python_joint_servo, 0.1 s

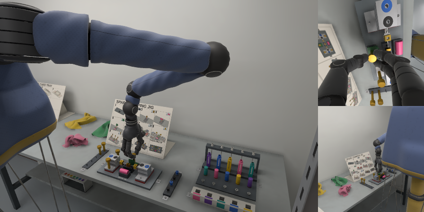R joints 77 49 -115 123 -65 -25 -4, 506 -253 886, -1 0 -100, -96 27 1, 11, tips 0 -17 175, 15 16 177, -15 17 177. Torso joints 916. Base. Camera -276 -783 1543, 83 40 -38, 42 -91 -3
arm.servo_j([1.350, 0.857, -2.000, 2.147, -1.132, -0.436, -0.074])
arm.gripper.move(0.011)
arm.move_thumb(0.000, -0.017, 0.175)
arm.move_index(0.015, 0.016, 0.177)
arm.move_middle(-0.015, 0.017, 0.177)
torso.move(0.916)
base.move(0.000, 0.000, 0.000)

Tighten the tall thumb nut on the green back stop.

arm.servo_j([1.328, 0.861, -1.965, 2.148, -1.161, -0.437, 0.365])
arm.gripper.move(0.000)
arm.move_thumb(0.000, 0.000, 0.168)
arm.move_index(0.015, 0.004, 0.172)
arm.move_middle(-0.015, 0.003, 0.172)
torso.move(0.915)
